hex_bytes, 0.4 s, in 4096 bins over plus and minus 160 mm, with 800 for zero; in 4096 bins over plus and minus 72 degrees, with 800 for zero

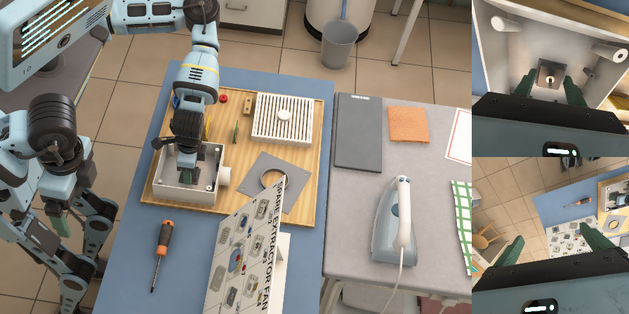R -242 905 581, 0 100 0, 21 0 98, 110. L -75 1396 1007, 0 100 1, 14 -1 99, 55. Base. Camera 1434, 3 80 60, 100 -4 0

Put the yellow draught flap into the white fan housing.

8008008008008008000007EE8934EA8008008007F7800800800
